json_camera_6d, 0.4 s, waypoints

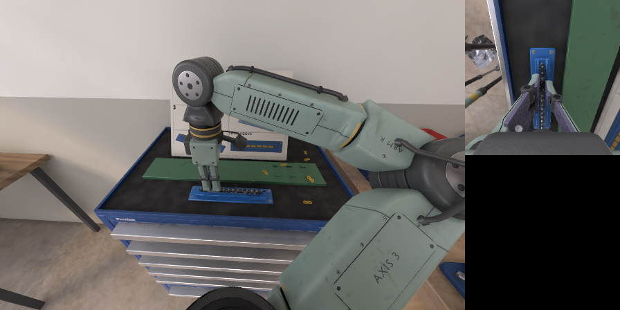R -54 72 409, 0 80 60, 5 -60 80, 9. Base. Head -1 37. Camera 354, 0 -80 -60
{"arm": {"position": [-0.054, 0.072, 0.409], "rotation": [-0.999, -0.032, 0.039, 0.050, -0.602, 0.797], "gripper": 0.009}, "base": [0.000, 0.000, 0.000], "head": [-0.020, 0.648]}

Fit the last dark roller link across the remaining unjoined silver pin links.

{"arm": {"position": [-0.054, 0.072, 0.409], "rotation": [-0.999, -0.032, 0.038, 0.049, -0.602, 0.797], "gripper": 0.000}, "base": [0.000, 0.000, 0.000], "head": [-0.033, 0.648]}
